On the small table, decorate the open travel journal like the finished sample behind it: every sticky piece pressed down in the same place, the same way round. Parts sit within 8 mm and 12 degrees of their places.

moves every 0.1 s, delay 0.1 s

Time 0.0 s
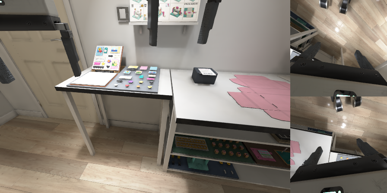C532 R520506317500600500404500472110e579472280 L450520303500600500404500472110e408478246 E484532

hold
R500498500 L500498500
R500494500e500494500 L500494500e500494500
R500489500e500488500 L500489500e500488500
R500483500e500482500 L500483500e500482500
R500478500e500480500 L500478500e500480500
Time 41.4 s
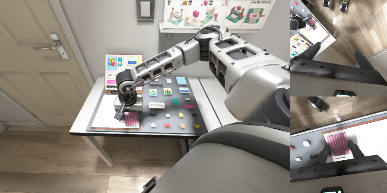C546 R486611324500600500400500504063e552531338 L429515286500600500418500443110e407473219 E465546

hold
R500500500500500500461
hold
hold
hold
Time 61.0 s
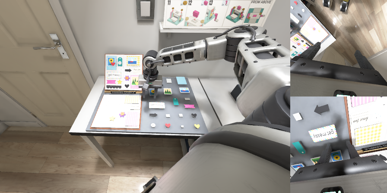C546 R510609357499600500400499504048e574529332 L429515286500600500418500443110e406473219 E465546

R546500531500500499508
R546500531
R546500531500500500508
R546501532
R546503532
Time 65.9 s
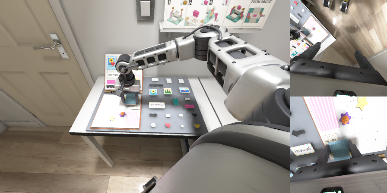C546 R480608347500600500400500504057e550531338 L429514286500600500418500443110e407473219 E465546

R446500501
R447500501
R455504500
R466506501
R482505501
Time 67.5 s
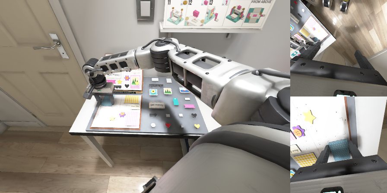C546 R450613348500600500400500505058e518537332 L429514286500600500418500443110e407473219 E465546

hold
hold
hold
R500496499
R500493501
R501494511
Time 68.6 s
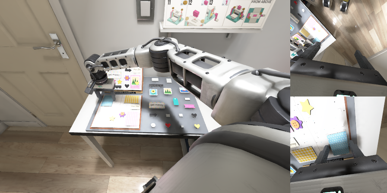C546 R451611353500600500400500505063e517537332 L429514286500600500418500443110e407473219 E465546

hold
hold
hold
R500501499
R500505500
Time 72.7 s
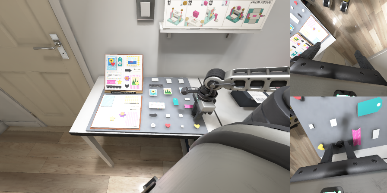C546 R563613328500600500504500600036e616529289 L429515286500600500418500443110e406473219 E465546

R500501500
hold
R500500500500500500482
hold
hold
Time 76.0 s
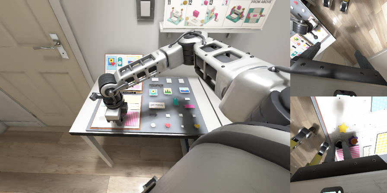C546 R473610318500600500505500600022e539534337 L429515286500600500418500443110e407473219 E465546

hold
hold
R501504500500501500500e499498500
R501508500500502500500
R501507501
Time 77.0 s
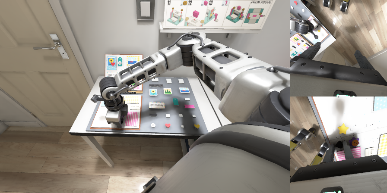C546 R473613318500600500506500600028e539535337 L429515286500600500418500443110e406473219 E465546

R500494500
hold
hold
R500500500500500500472
hold
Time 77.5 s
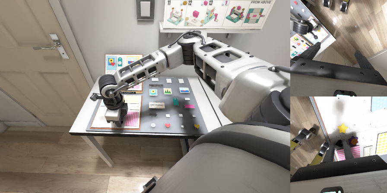C546 R473611318500600500506500600028e539534338 L429515286500600500418500443110e406473219 E465546

hold
hold
R500501500
R500505500
R500509500
R500507500
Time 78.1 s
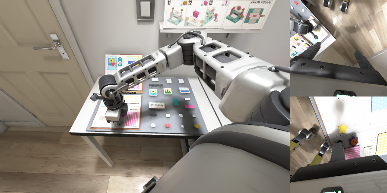C546 R473612318500600500506500600000e539534337 L429515286500600500418500443110e406473219 E465546

hold
hold
R500499500
R502493500500500500512
R511489503
R522489507500500500515
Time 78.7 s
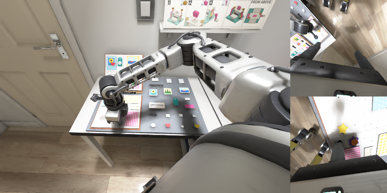C546 R473612318500600500506500600009e539534337 L429515286500600500418500443110e407473219 E465546

R534493510500499500500
R542497512500499500511
R546500513
R546500513499499499500
R546500514
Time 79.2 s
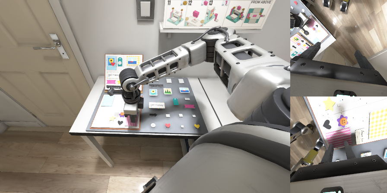C546 R491609324499600500506500600035e559532337 L429515286500600500418500443110e406473219 E465546

R544501513500499500500e546494485
R538506511
R529509508
R516507504
hold
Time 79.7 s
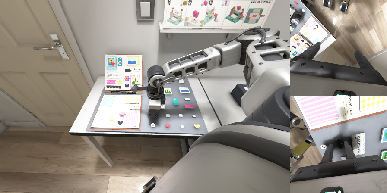C546 R512611330499600500504500600035e580530329 L429515286500600500418500443110e406473219 E465546

R500500500
hold
R500501501
R500505501
R501508500500499499500
R501507500
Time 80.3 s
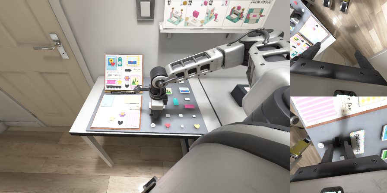C546 R514612330500600500504500600035e581531329 L429515286500600500418500443110e406473219 E465546

hold
hold
R500500500500500501482
hold
hold
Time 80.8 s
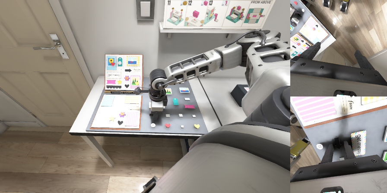C546 R514614330500600500503500600021e581531329 L429515286500600500418500443110e406473219 E465546

hold
R500500500500500500495
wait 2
R500495500
R498490501
R486487504
R473489508
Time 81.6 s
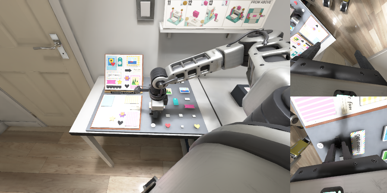C546 R514612330500600500503500600021e581531329 L429515286500600500418500443110e406473219 E465546

R459493513
R450498516
R445500516e445499515
R446501516
R454503514
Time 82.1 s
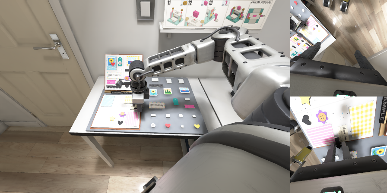C546 R492609337500600499503501600021e560531336 L429515286500600500418500443110e406473219 E465546

R466507510
R482505506
R494502503
hold
hold
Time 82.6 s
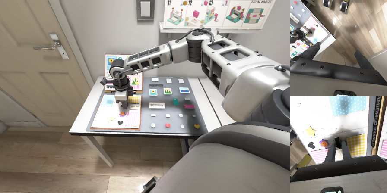C546 R477611342500600500503500600021e545532338 L429515286500600500418500443110e407473219 E465546

hold
hold
R501505499500501499500
R501509500
R500508500
R500503500500500500510
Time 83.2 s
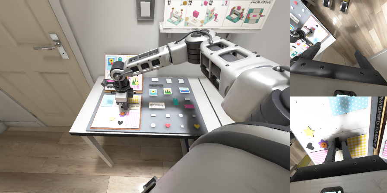C546 R477613342501600500504500600021e545533338 L429515286500600500418500443110e406473219 E465546

R500500500500500501507
R500500500
hold
hold
R500496500
R499493500
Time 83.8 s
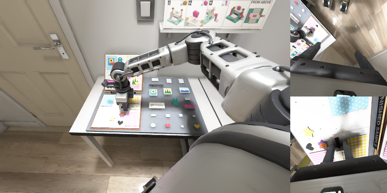C546 R477613342500600500504500600028e545534338 L429515286500600500418500443110e406473219 E465546

R497494501
R495498500
R496500500
hold
hold
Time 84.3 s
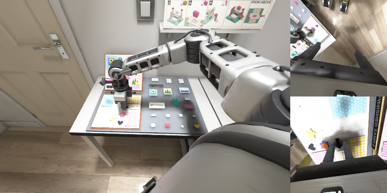C546 R476611342500600500504500600028e544533338 L429515286500600500418500443110e406473219 E465546

R500500500500500500472
hold
hold
hold
R500501500
R500505500
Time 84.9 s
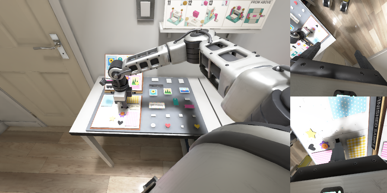C546 R476611342500600500504500600000e544533338 L429515286500600500418500443110e406473219 E465546

R500509500
R500507500
hold
hold
R500499500
R502493501500500500514
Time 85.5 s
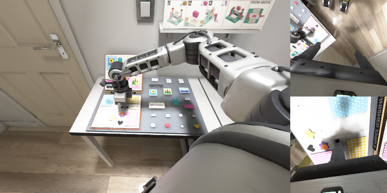C546 R475613342500600500504500600000e543534338 L429515286500600500418500443110e406473219 E465546

R512489502
R525489504500500500518
R539493506
R548498508500500500513
R552500508
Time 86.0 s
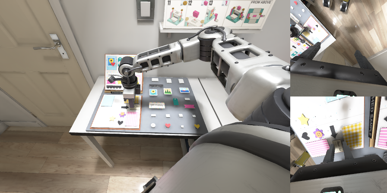C546 R488609344500600500504500600038e554531337 L429515286500600500418500443110e406473219 E465546

R552500508500500499513
R552499508e545495485
R552500508500500500512e543495482
R552500507
R552500508
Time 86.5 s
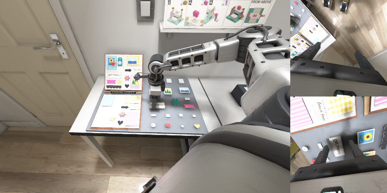C546 R516608348500600500504500600065e579529330 L429515286500600500418500443110e406473219 E465546

R552500508
R551501508
R543505507
R533509505
R518507503500499499500
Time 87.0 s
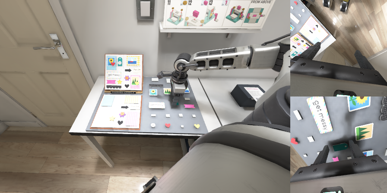C546 R541610351500600500504500600065e598529316 L429515286500600500418500443110e406473219 E465546

R506503501
hold
hold
R500505500
R500508500500501500500
R500507500
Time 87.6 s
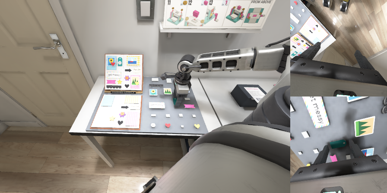C546 R544612352500600500503500600065e600530315 L429515286500600500418500443110e407473219 E465546

R500503501
hold
R500500500
R500500499500500500482
hold
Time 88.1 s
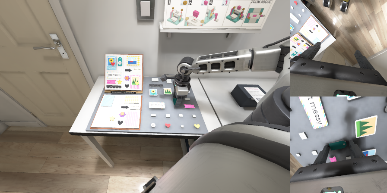C546 R544614352500600500504500600065e599530315 L429515286500600500418500443110e407473219 E465546

hold
R500500501
R500500501500500500494
hold
hold
R500495499
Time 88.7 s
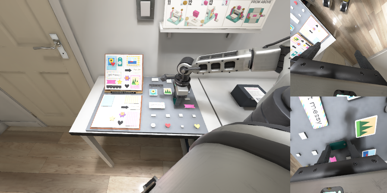C546 R544614352500600500504500600051e599530315 L429515286500600500418500443110e407473219 E465546

R498489499
R487487500
R474489501
R460494502
R451498502e465498529
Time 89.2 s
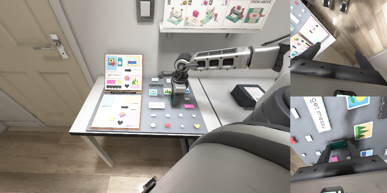C546 R539609352500600500504500600051e597530317 L429515286500600500418500443110e406473219 E465546

R448500501e460496529
R447500502
R447500502
R446500501
R447500501
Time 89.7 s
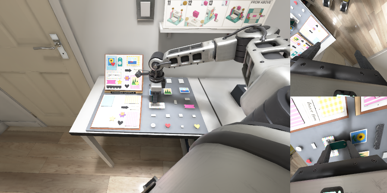C546 R512609353501600500504500600051e576529332 L429515286500600500418500443110e406473219 E465546

R447500502
R447500502
R447500501
R447500501
R449500502
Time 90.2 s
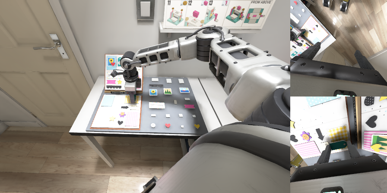C546 R483609354501600500504500600051e550532338 L429515286500600500418500443110e406473219 E465546

R457504502
R467507501
R482505501
R494501500
hold
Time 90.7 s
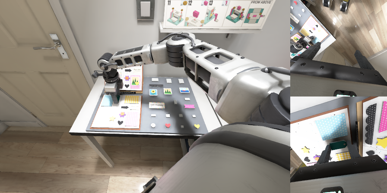C546 R463611355501600500504500600051e530535336 L429515286500600500418500443110e407473219 E465546

hold
hold
hold
R501505500
R501509500
R501508500
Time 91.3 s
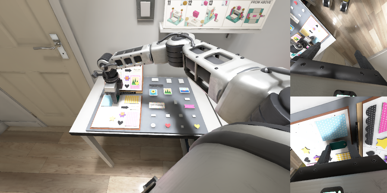C546 R463611355500600500504500600051e530535336 L429515286500600500418500443110e406473219 E465546

R500504500500500500510
R500501500500500500506
hold
hold
hold
hold
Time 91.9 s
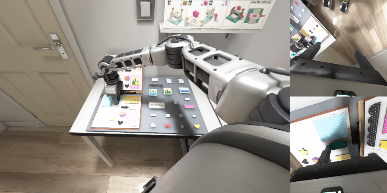C546 R464613355500600500504500600051e529537336 L429515286500600500418500443110e406473219 E465546

hold
R500497500
R500493500
hold
hold
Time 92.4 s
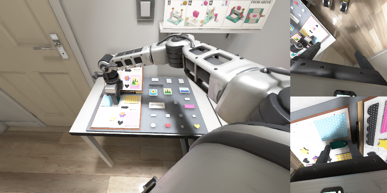C546 R463612355500600500504500600057e530536336 L429515286500600500418500443110e406473219 E465546

R500500500
R500500500500500500460
R500500500500500500460
R500500500500500500460
R500500500500500500478
hold
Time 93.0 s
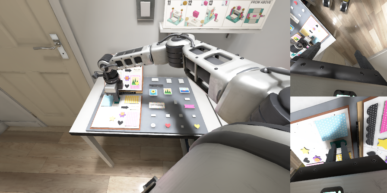C546 R463612355500600500504500600013e530536336 L429515286500600500418500443110e406473219 E465546

hold
R500502500
R500507500
R500509500
hold
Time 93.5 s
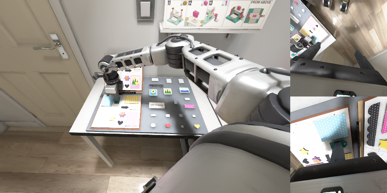C546 R463613355500600500504500600000e529536336 L429515286500600500418500443110e406473219 E465546

hold
hold
R500499500e501495500
R502494500500500500510
R513489499500500500508
R528489497
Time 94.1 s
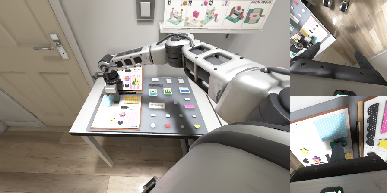C546 R464612355500600500504500600009e530535336 L429515286500600500418500443110e406473219 E465546

R542493495500500500505
R551498494500500500510
R556500494
R556500494499500500504
R556500493
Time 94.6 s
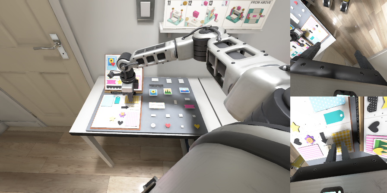C546 R486609352500600501504499600016e553531338 L429515286500600500418500443110e406473219 E465546

R556500493500500500505
R556500494
R556500494500500499505
R556500494
R556500493499500500505
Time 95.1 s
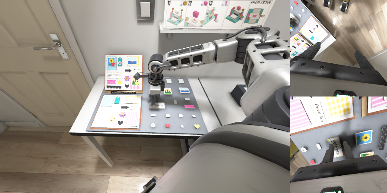C546 R516609349500600501504499600030e581530329 L429515286500600500418500443110e406473219 E465546

R556501494
R556501494
R555500494500500499500
R554500494
R546505495e523501466
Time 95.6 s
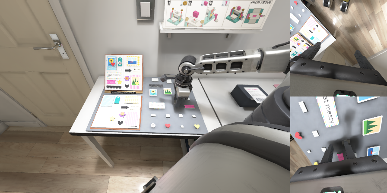C546 R545609345500600500504500600035e604529310 L429515286500600500418500443110e406473219 E465546

R535509496e514502475
R519507498e507502487
hold
R501501500
hold
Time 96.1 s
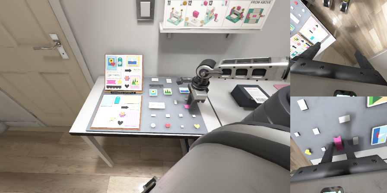C546 R561611343500600500504500600035e611530299 L429515286500600500418500443110e406473219 E465546

R500501500
R500504500
R500508501
R501507501
R500503500
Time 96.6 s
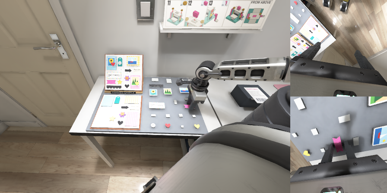C546 R561614343500600500504500600035e611530299 L429515286500600500418500443110e406473219 E465546

hold
R500500500500500500482
hold
hold
R500500501
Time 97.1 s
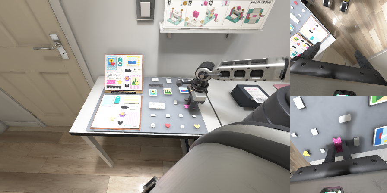C546 R561614343500600500504500600021e610530300 L429515286500600500418500443110e406473219 E465546

hold
R500500500500499500494
hold
R500500500500500500500
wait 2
R500495500
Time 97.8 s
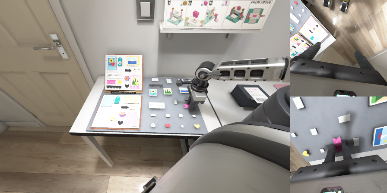C546 R561614343500600500504500600021e610530300 L429515286500600500418500443110e406473219 E465546

R498490499
R486487497
R472489495
R457494493
R448498492
